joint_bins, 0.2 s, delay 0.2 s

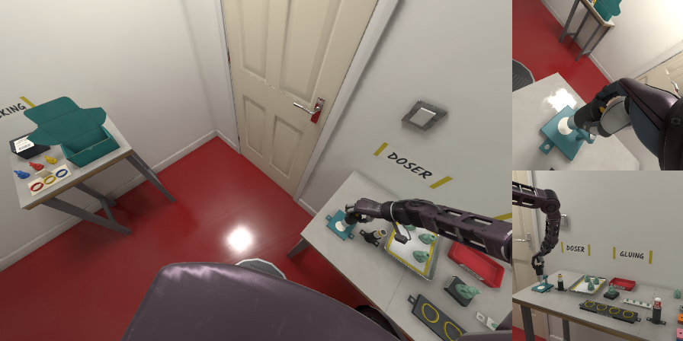R joints 77 57 -130 79 -20 29 73, 428 -276 145, 1 0 -100, 31 95 0, 33, tips 14 16 104, 20 61 105, 5 61 105, -8 35 48, -18 34 43. Torso joints 877. Base. Camera 118 17 785, 52 17 -84, 30 -95 0

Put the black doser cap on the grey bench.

125 102 129 94 105 181 78 57 128 128 128 128 128 128 128 128 128 128 128 128 128 128 128 128 128 128 128
